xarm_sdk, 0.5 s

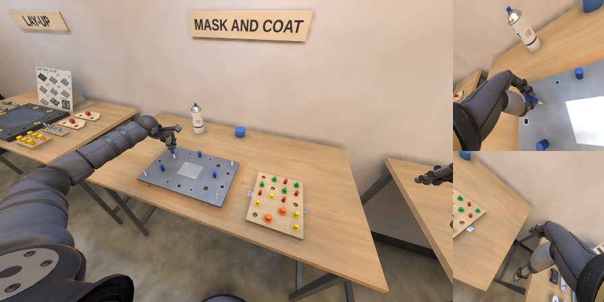R 460 -370 278, 0 0 -100, 100 0 0, 96, tips 15 -12 123, 21 106 124, 4 106 125, -13 107 122, -28 104 102. L 617 468 89, 0 0 -100, -96 -29 0, 8, tips 15 -35 124, 24 -55 125, 6 -61 125, -10 -43 56, -22 -42 51. Base. Head 18 41. Camera 130 26 593, 71 23 -66, 31 -95 0
right.set_servo_cartesian([460.4, -370.3, 277.5, -180.0, 0.0, 90.0])
right.set_gripper_position(850)
right.move_thumb(15.0, -12.0, 123.1)
right.move_index(21.1, 105.6, 124.2)
right.move_middle(4.0, 106.3, 125.3)
right.move_ring(-12.5, 106.7, 121.6)
right.move_little(-28.1, 104.4, 102.2)
left.set_servo_cartesian([617.3, 467.7, 89.1, 179.8, -0.1, -73.2])
left.set_gripper_position(67)
left.move_thumb(14.7, -35.1, 124.1)
left.move_index(23.9, -54.8, 124.9)
left.move_middle(6.3, -60.6, 125.3)
left.move_ring(-9.8, -42.8, 56.1)
left.move_little(-21.9, -42.0, 50.7)
base.move(0.0, 0.0, 0.0)
head.move(17.8, 41.3)

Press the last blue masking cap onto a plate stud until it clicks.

right.set_servo_cartesian([460.3, -370.4, 277.5, -180.0, 0.0, 90.0])
left.set_servo_cartesian([617.2, 468.5, 76.1, 179.8, 0.0, -73.2])
left.set_gripper_position(0)
left.move_thumb(14.3, -42.7, 122.0)
left.move_index(23.0, -54.8, 124.1)
left.move_middle(5.3, -51.6, 121.3)
left.move_ring(-9.9, -42.6, 56.0)
left.move_little(-21.3, -41.3, 51.3)
